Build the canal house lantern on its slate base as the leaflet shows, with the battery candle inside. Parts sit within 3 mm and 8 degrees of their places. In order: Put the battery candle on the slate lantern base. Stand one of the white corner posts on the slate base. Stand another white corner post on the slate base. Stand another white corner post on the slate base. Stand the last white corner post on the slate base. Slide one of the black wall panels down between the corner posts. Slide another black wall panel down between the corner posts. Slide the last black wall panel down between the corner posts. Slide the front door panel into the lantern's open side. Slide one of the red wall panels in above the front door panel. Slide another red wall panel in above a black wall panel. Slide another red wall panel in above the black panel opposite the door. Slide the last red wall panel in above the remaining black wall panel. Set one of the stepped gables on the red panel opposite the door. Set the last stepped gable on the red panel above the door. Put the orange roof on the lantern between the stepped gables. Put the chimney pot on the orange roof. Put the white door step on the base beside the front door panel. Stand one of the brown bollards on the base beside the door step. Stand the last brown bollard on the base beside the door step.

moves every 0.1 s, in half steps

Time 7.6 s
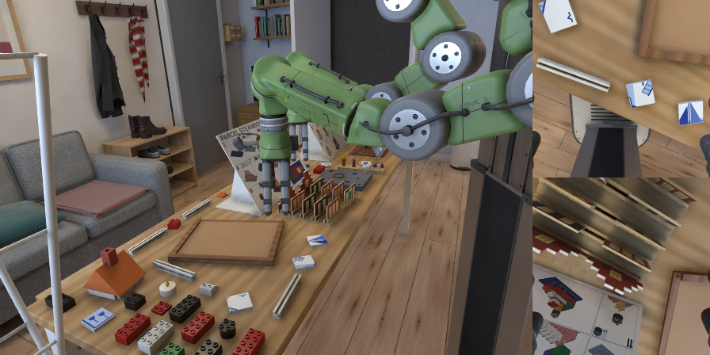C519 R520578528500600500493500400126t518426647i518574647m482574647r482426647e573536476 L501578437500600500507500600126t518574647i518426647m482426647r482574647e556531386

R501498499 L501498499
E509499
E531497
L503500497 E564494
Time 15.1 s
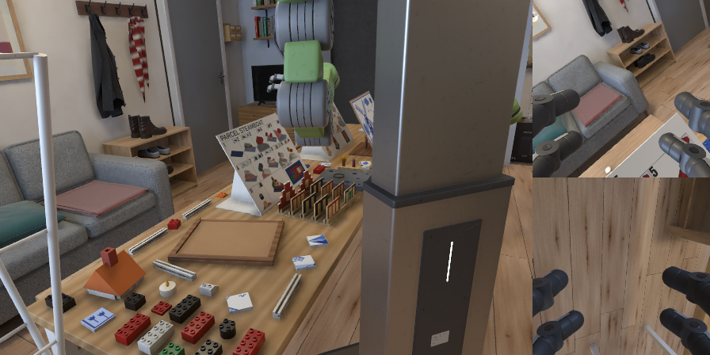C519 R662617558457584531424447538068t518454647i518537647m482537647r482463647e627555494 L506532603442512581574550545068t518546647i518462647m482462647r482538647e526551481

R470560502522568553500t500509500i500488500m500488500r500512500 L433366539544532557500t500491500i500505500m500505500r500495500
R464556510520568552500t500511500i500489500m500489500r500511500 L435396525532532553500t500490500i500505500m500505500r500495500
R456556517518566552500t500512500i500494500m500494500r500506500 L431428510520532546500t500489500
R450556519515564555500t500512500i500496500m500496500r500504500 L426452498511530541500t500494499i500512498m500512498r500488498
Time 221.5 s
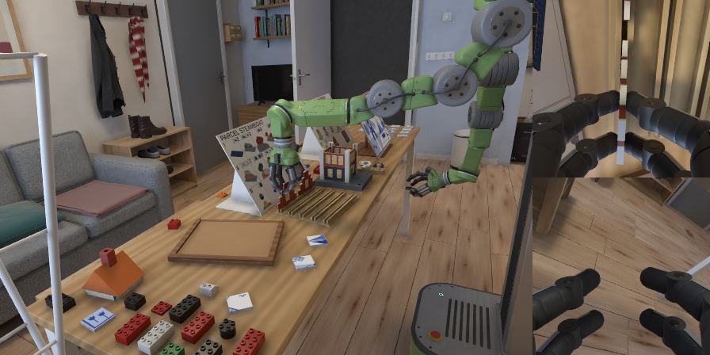C519 R657661640433542561535446576029t518477647i518522647m482522647r482478647e687567567 L508612531500600500582500443000t518508646i518493647m482493646r482507646e581538508

L502494500r500476487
L502482500
L502468500
L504450500
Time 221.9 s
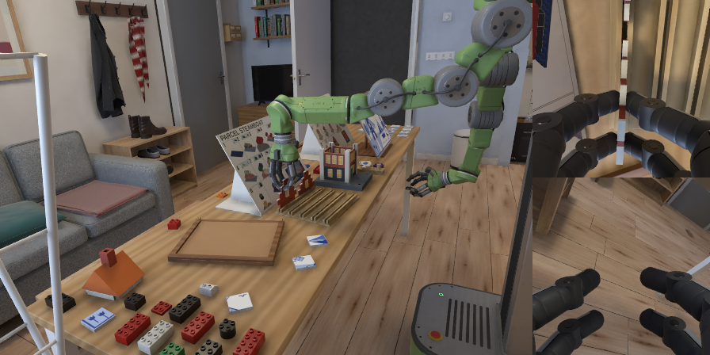C519 R657661640433542561535446576029t518477647i518522647m482522647r482478647e687567567 L508607531500600500582500443000t518508646i518493647m482492646r482507646e581537508

L504436500
L504430502
L507426505
L517414522
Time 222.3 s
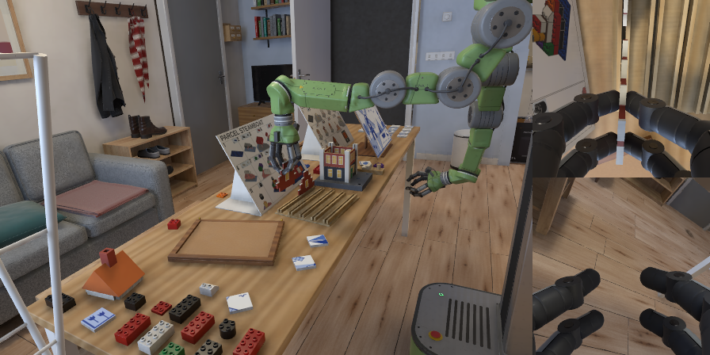C519 R657661640433542561535445576029t518477647i518522647m482522647r482478647e687567567 L509592532500600500582500443000t518508646i518493647m482492646r482507646e582532508

L531408545500498500500
L548410569500496500500
L563418589500496498500e525468539
L570430603500496498500e526476547
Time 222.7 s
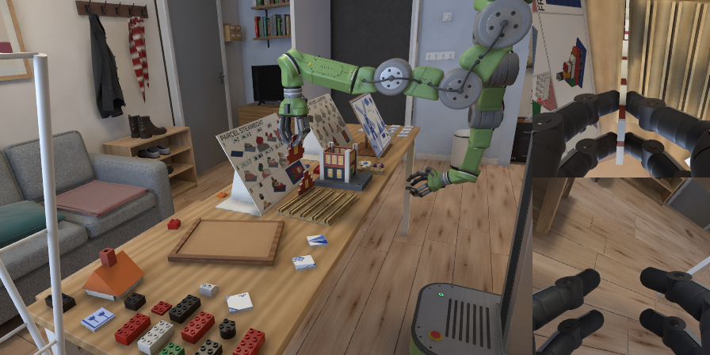C519 R657661640433542561536446576029t518477647i518522647m482522647r482478647e687567567 L519573548499600500584501445000t518508646i518493647m482492646r482507646e588524514

L573444608500494498500e528472549
L575456612500494498500e526478553
L578466614500496498500e527482555
L580476614500496498500e527482557
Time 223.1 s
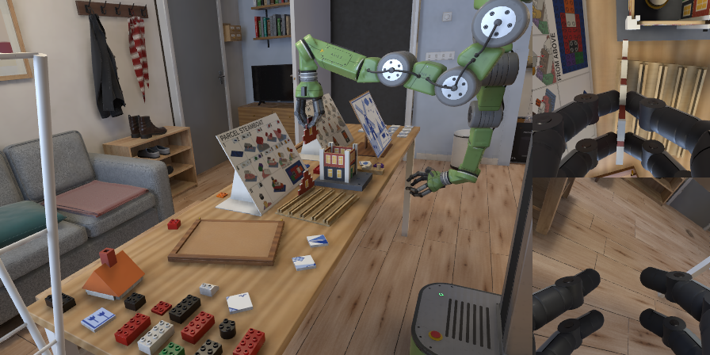C519 R657661640433542561535446576029t518477647i518522647m482522647r482478647e687567568 L535565573500600500586500448000t518508646i518493647m482492646r482507646e594520525

L580486614500496498500e525490560
L577500610502496500500e523496558
L570512603502496500500e522498554
L551528575502496500500
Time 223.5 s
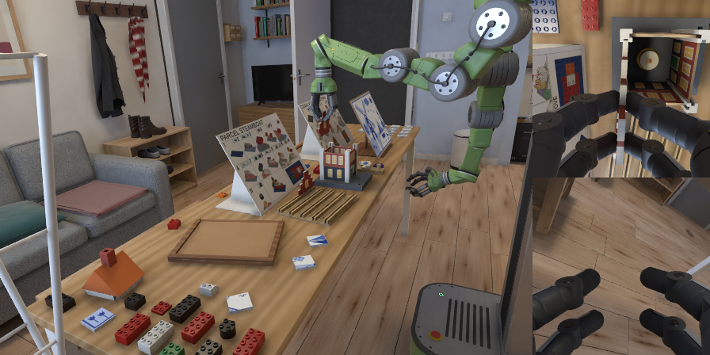C519 R657661640433542561536446576029t518477647i518522647m482522647r482478647e687567567 L551566596500600499587500451000t518508646i518493647m482492646r482507646e600518537

L531538545
L516538518
L504532504
L502518498
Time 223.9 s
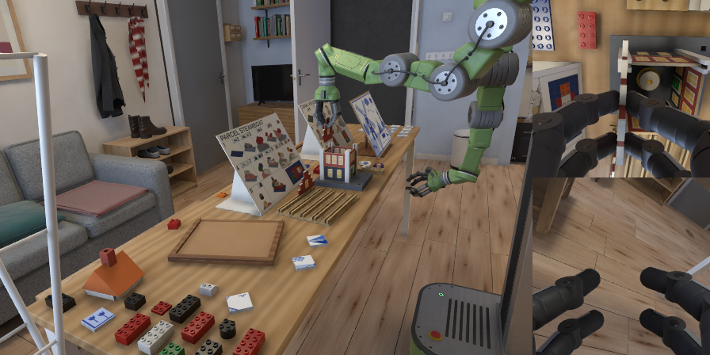C519 R657661640433542561535446576029t518477647i518522647m482522647r482478647e687567567 L554574600500600500587500451000t518508646i518493647m482492646r482507646e601522540

hold
hold
hold
hold
L500500496
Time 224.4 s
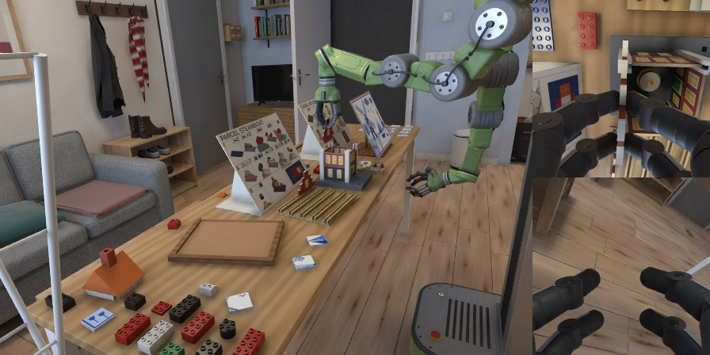C519 R657661640433542561536446576029t518477647i518522647m482522647r482478647e687567567 L554574600500600500587500451000t518508646i518493647m482492646r482507646e601522540

L499500494
hold
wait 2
L502498496
L499500492500498500500
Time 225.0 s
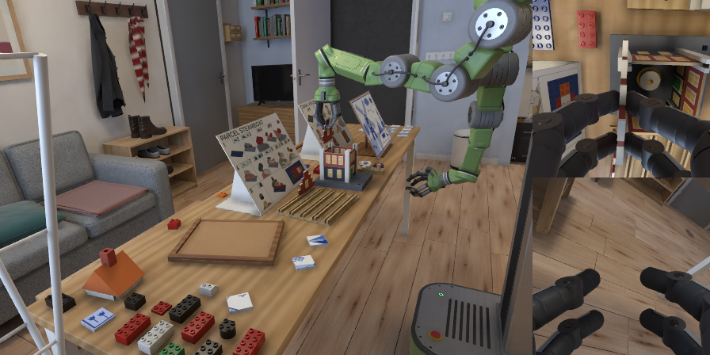C519 R657661640433542561535446576029t518477647i518522647m482522647r482478647e687567567 L554574599500600500587500451000t518508646i518493647m482492646r482507646e601522540

L497502488
L496502486500498500500
L496502486500498500500
L496502486
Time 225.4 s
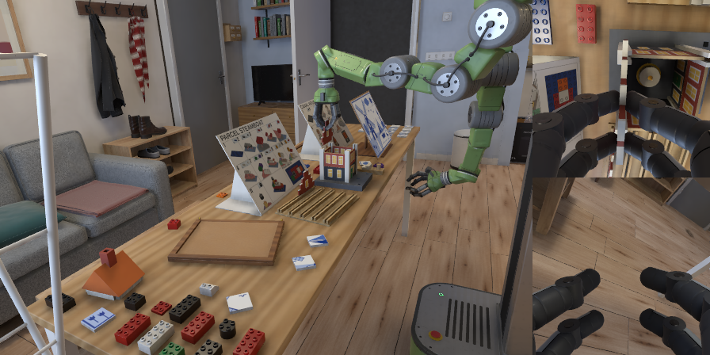C519 R657661640433542561535446576029t518477647i518522647m482522647r482478647e687567567 L553575597500600500588500453000t518508646i518493647m482492646r482507646e601523538

L497502488500498500500
L497500488
L499500488500498500500
L499502490
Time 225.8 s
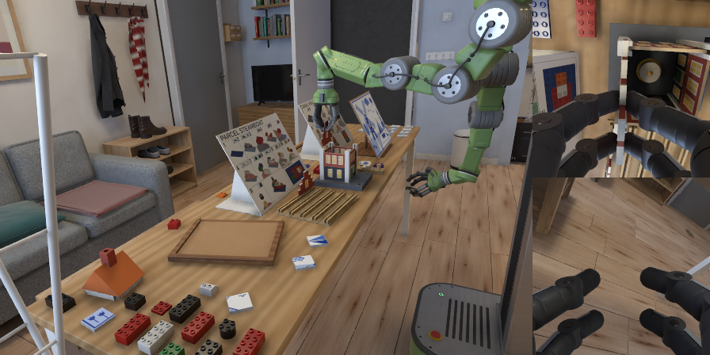C519 R657661640433542561535446576029t518477647i518522647m482522647r482478647e687567567 L552575595500600500589500454000t518508646i518493647m482492646r482507646e601524537

L499504494
L502506498
L502508500
L502510498
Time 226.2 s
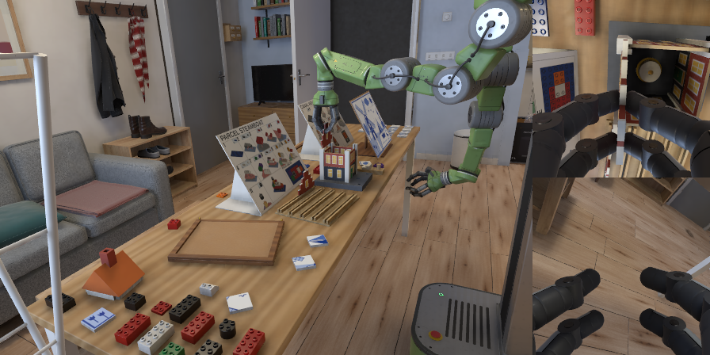C519 R657661640433542561535446576029t518477647i518522647m482522647r482478647e687567567 L552577595500600500589500454000t518508646i518493647m482492646r482507646e601525537

L502510498
hold
hold
hold
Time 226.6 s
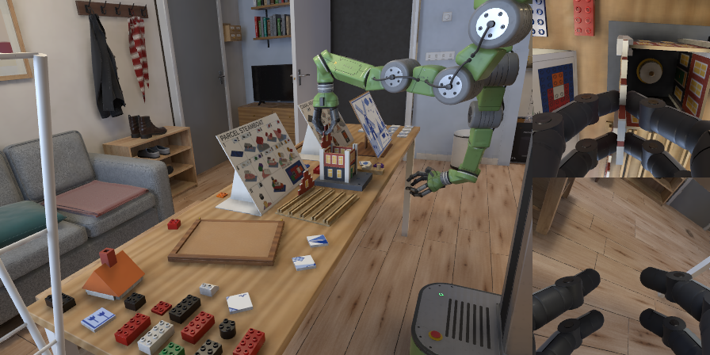C519 R657661640433542561535446576029t518477647i518522647m482522647r482478647e687567567 L552578595500600500589500454000t518508646i518493647m482492646r482507646e601526537

L502502498500500502500
L502506498
L502506498502500502500
L502506498502502504500
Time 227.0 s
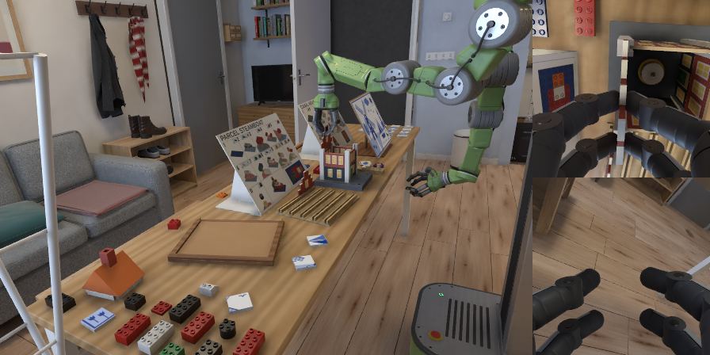C519 R657661640433542561535446576029t518477647i518522647m482522647r482478647e687567567 L552580595499600501589501454000t518508646i518493647m482492646r482507646e602527536

hold
L502500498500500500500
hold
hold
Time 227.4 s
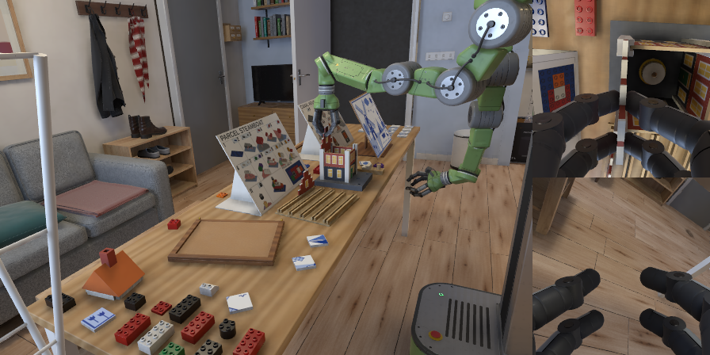C519 R657661640433542561535446576029t518477647i518522647m482522647r482478647e687567567 L552580595498600501589502454000t518508646i518493646m482492646r482507646e602528536

L502498498t500489494i500519490m500517491r500482491
Lt500496498i500507497m500506497r500494497
Lt500501500i500499500m500499500r500501500
Lt500501500m500499500r500501500
Lt500501500i500498500m500499500r500501500
Lt500502500i500498500m500498500r500502500
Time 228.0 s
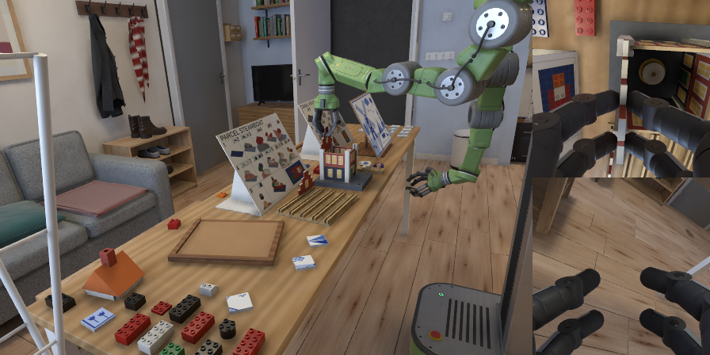C519 R657661640433542561535446576029t518477647i518522647m482522647r482478647e687567567 L552580595498600501589502454003t518510646i518491647m482490646r482509647e602528536

Lt500506500i500493500m500494500r500507500
Lt500507500i500492500m500493500r500508500
Lt500505500
hold
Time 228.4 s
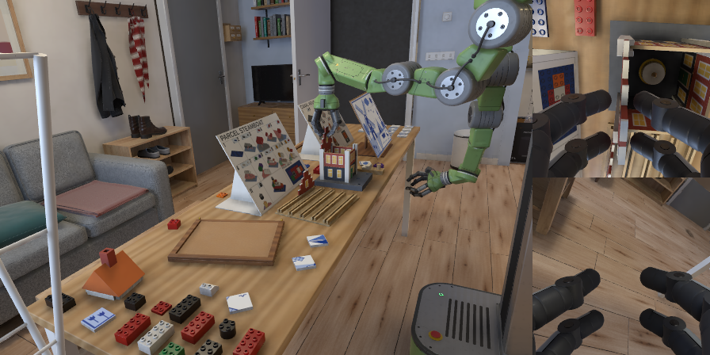C519 R657661640433542561535446576029t518477647i518522647m482522647r482478647e687567567 L552580595498600501589502454017t518517646i518484647m482484646r482516647e602528536

L502496498
L502486498
L502472498
L502454498
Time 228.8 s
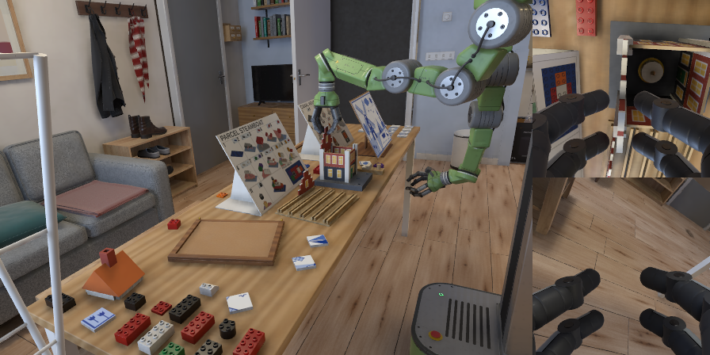C519 R657661640433542561535446576029t518477647i518522647m482522647r482478647e687567567 L552576595498600501589502454018t518517646i518483647m482483646r482517647e602526536

L502442498
L502438498
L499440494t500499501i500502500m500502501r500499500e495468505
L492444485500502500500t500497499i500506498m500505499r500494498
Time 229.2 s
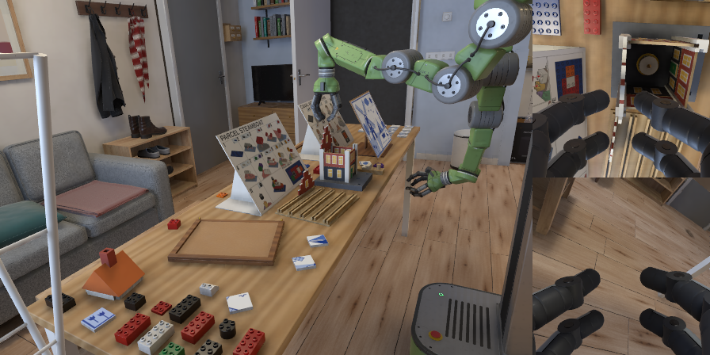C519 R657661640433542561536446576029t518477647i518522647m482522647r482478647e687567567 L552563594498600501588502453016t518516647i518484647m482483647r482517647e602519536

L483454472t500499500i500501500m500501500r500499500
L468472451500504500500
L456494433500506498500
L446522416498506498500i500499500
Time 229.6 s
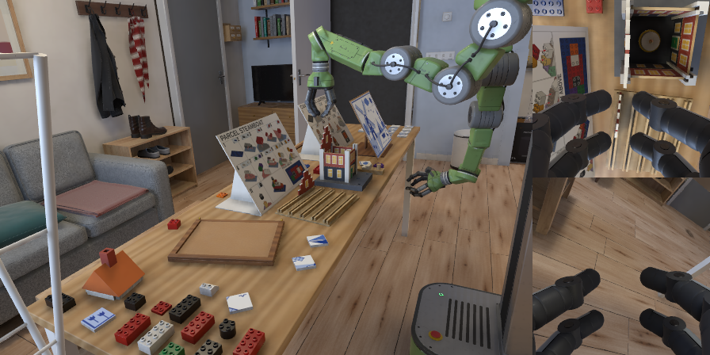C519 R657661640433542561535446576029t518477647i518522647m482522647r482478647e687567567 L544559583499600501587502450014t518515646i518485647m482485646r482515646e599516532

L439546406498506500500
L441570410500508500500
L448584419500508498500
L458598434498506500500
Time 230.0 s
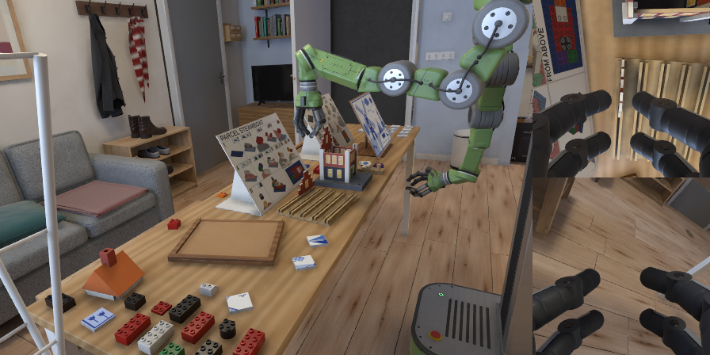C519 R657661640433542561535446576029t518477647i518522647m482522647r482478647e687567567 L531575565500600501584500446015t518515646i518484647m482484646r482516647e594526523

L468606449498506500500
L480604466500506500500
L490588481500504502500
L497566492
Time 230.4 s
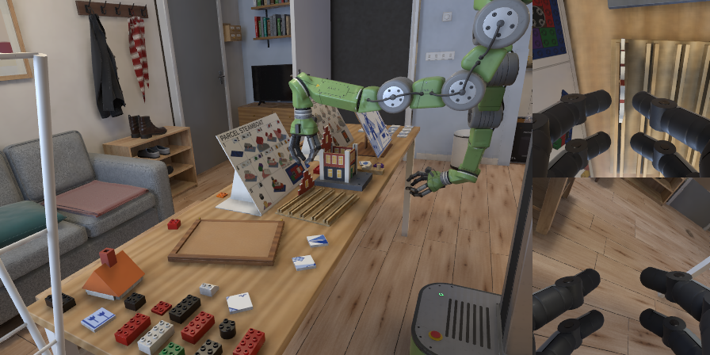C519 R657661640433542561535446576029t518477647i518522647m482522647r482478647e687567567 L527596558501600500582499443015t518515646i518484647m482484646r482516647e593538519

L502540498
L502518500
hold
L502498500
hold
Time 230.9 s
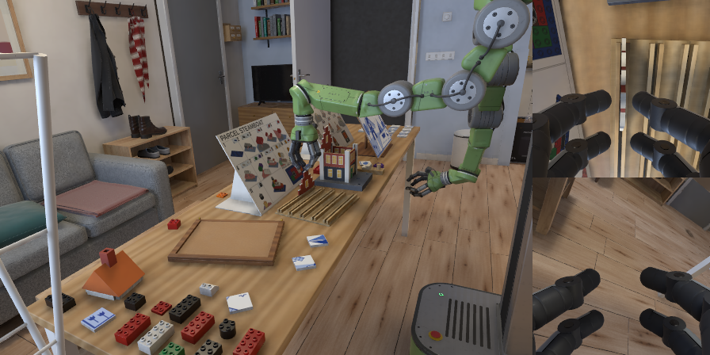C519 R657661640433542561535446576029t518477647i518522647m482522647r482478647e687567567 L527600558500600500582500443015t518515646i518484647m482484646r482516647e593540518

hold
hold
L502498500
L502498502
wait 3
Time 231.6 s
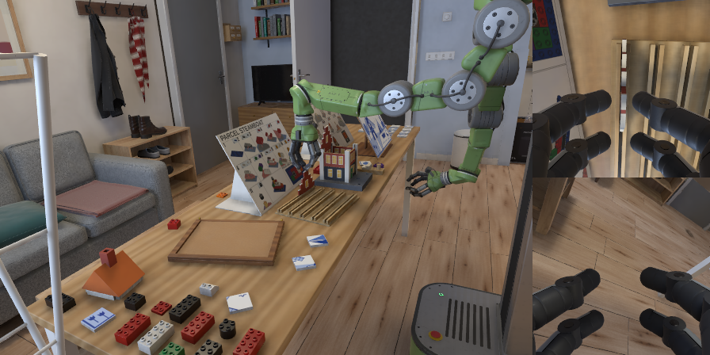C519 R657661640433542561535446576029t518477647i518522647m482522647r482478647e687567567 L527600559500600500582500443015t518515646i518484647m482484646r482516647e593540519

L502510498
L502520498
L502528498
L502532498
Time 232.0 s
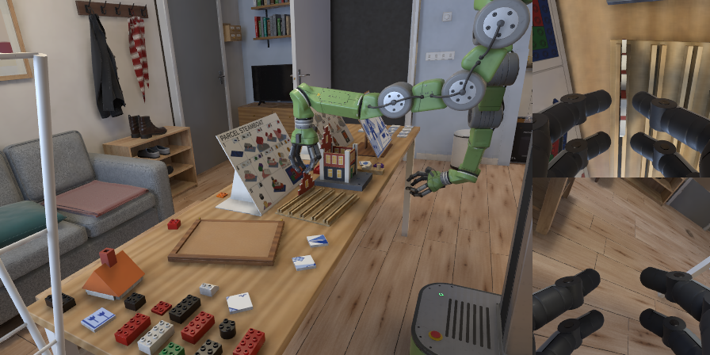C519 R657661640433542561535446576029t518477647i518522647m482522647r482478647e687567567 L527604559500600500582500443015t518515646i518484647m482484646r482516647e593542518

L502532496
L502528498t500498500i500503500m500502500r500497500
L502520498t500496500i500505500m500504500r500495500
L502514498m500505500
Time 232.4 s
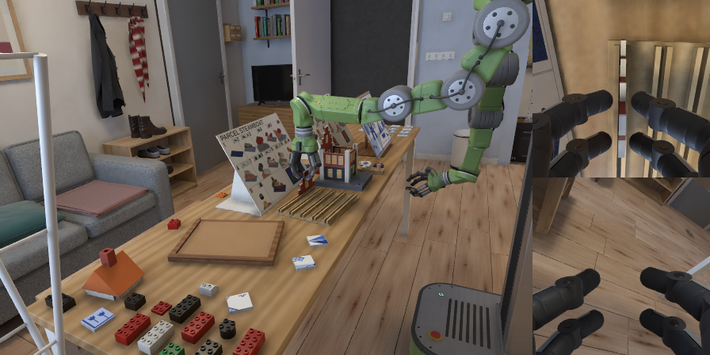C519 R657661640433542561535446576029t518477647i518522647m482522647r482478647e687567567 L527611558500600500582500443011t518514646i518486647m482486646r482514647e593544518

L500506500t500496500i500505500m500505500r500495500
L502502500t500496500i500505500m500505500r500495500
Lt500496500i500505500m500505500r500495500
Lt500496500i500505500m500505500r500495500
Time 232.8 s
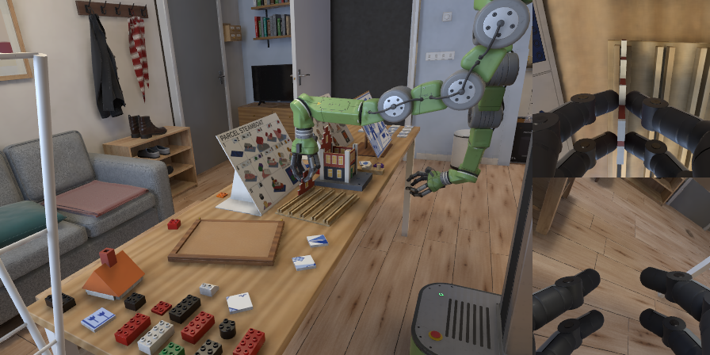C519 R657661640433542561535446576029t518477647i518522647m482522647r482478647e687567567 L527612558500600500582500443002t518509646i518491647m482491647r482509647e593544518

Lt500498499i500504498m500504498r500496498
Lt500492496i500513493m500513494r500486493
Lt500486492i500522487m500521488r500478487
Lt500484491i500524486m500523486r500476486
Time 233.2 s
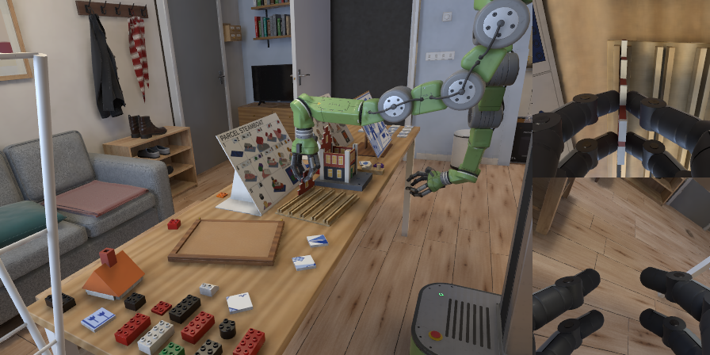C519 R657661640433542561535446576029t518477647i518522647m482522647r482478647e687567567 L527612558500600500582500443000t518508646i518493646m482492646r482507646e593544518

L502496500t500485492i500523487m500523487
L502482500
L502468498m500522488
L502450498
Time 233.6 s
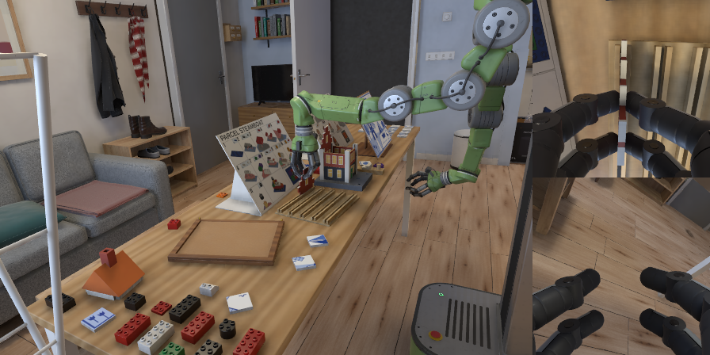C519 R657661640433542561535446576029t518477647i518522647m482522647r482478647e687567567 L527608558500600500582500443000t518507645i518493646m482493646r482507646e593543518

L502440498
L505436495500504500500
L513436490500510500500
L528430483500528498500
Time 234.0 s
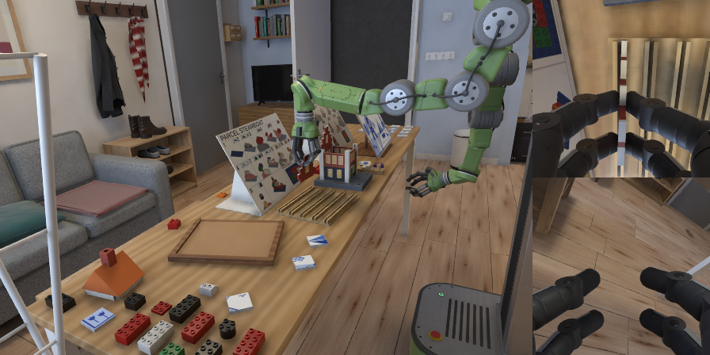C519 R657661640433542561535446576029t518477647i518522647m482522647r482478647e687567567 L528595557499600500580501440000t518507645i518493646m482493646r482507646e595539517

L546422483500548498500
L562424499498564500500
L573428522498576500500
L580440547498586498500
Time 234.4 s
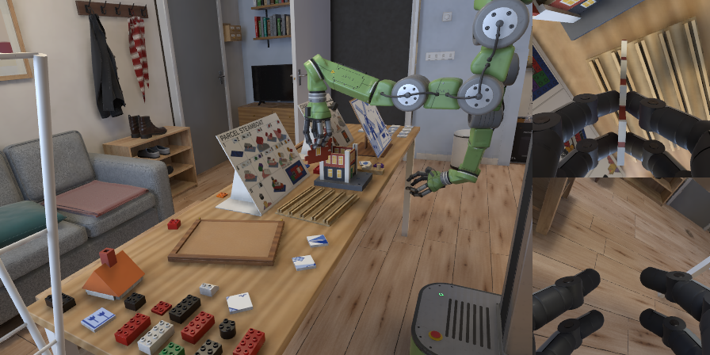C519 R657661640433542561536445576029t518477647i518522647m482522647r482478647e687567567 L540579557499600500547501412000t518507645i518493646m482493646r482507646e603536515

L586454566498592498500e537472522
L591466576498594498500
L594476580500594498500
L594484582500594498500
